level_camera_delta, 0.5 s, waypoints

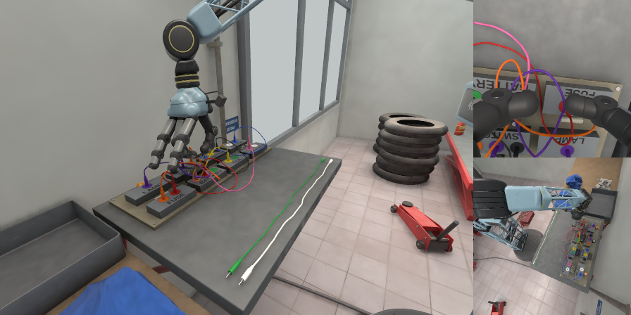R -114 225 564, 6 99 -11, -50 -7 -86, 24, tips 0 -25 158, 30 125 157, 0 22 160, -30 125 157. Base. Camera 378, -2 39 92, 100 5 0

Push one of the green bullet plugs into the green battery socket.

R529509406498438504499t500500500i500500500m500500500r500501500
